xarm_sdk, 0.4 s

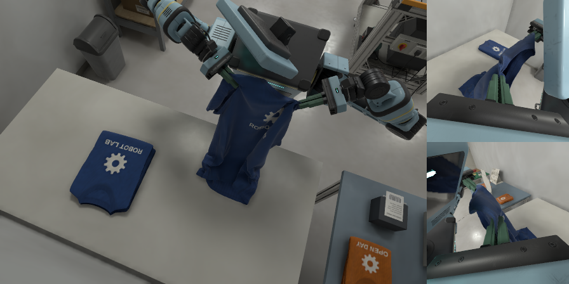R 372 -92 461, 32 89 -31, 94 -34 0, 3. L 368 143 464, 37 -80 -47, -91 -42 1, 3. Base. Camera 923 11 1159, -41 -12 -91, -36 93 4
right.set_servo_cartesian([371.7, -91.5, 461.1, 179.9, -71.7, 70.1])
right.set_gripper_position(20)
left.set_servo_cartesian([368.1, 143.0, 464.3, 179.0, -61.9, -63.9])
left.set_gripper_position(23)
base.move(0.0, 0.0, 0.0)

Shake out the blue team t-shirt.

right.set_servo_cartesian([371.6, -91.9, 461.5, 180.0, -71.7, 70.1])
right.set_gripper_position(0)
left.set_servo_cartesian([368.0, 143.2, 464.4, 179.0, -61.9, -64.0])
left.set_gripper_position(40)
base.move(0.1, 0.0, 0.0)
